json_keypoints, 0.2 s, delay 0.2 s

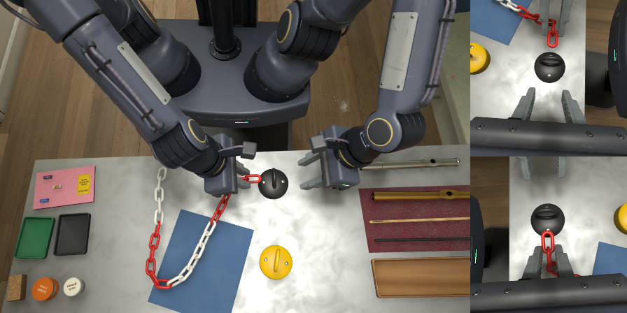R 364 82 854, -6 44 -89, 99 13 0, 20. L 351 211 870, 5 -48 -87, -99 -10 0, 42. Camera 600 118 1547, -38 -8 -92, -8 100 -5
{"right": {"points": [371.8, 28.7, 960.9, 344.7, 79.3, 853.7, 384.3, 84.6, 853.6]}, "left": {"points": [345.3, 269.3, 974.5, 320.3, 208.0, 869.7, 381.8, 214.2, 869.7]}}

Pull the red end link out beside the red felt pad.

{"right": {"points": [369.5, 32.9, 959.0, 353.8, 85.8, 851.9, 373.7, 87.8, 851.9]}, "left": {"points": [345.4, 269.3, 974.5, 320.4, 208.0, 869.7, 382.0, 214.2, 869.7]}}
